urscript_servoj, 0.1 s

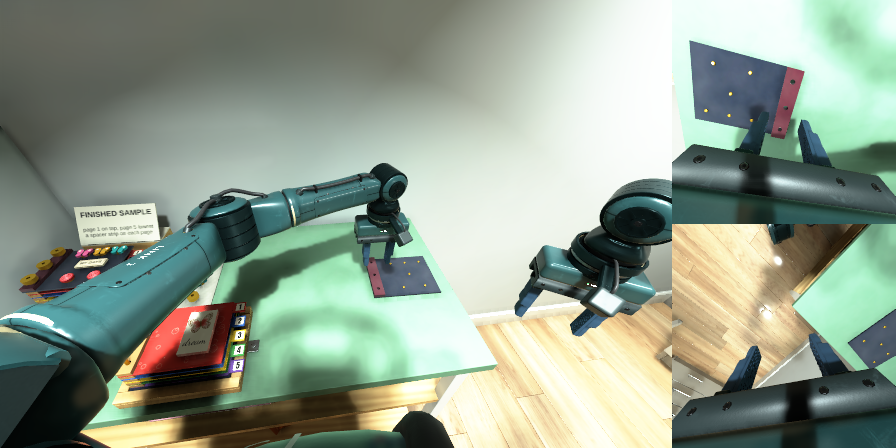R joints 101 55 -102 110 94 -85 64, 434 -240 939, 1 0 -100, 16 99 0, 68. L joints 76 10 -78 60 74 -91 71, 561 54 862, -1 0 -100, -39 92 0, 42. Torso joints 367. Base. Camera 112 25 1308, 76 22 -61, 28 -96 0
servoj([1.7545, 0.9562, -1.7833, 1.9208, 1.6424, -1.4751, 1.1143]) # right
rq_move(98) # right
servoj([1.3242, 0.1821, -1.3630, 1.0553, 1.2897, -1.5958, 1.2418]) # left
rq_move(158) # left
set_torso([0.367])
set_base([0.000, 0.000, 0.0000])

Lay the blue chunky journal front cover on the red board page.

servoj([1.2903, 0.1812, -1.3737, 1.0533, 1.2695, -1.5653, 1.2343]) # left
set_base([0.000, 0.000, -0.0002])
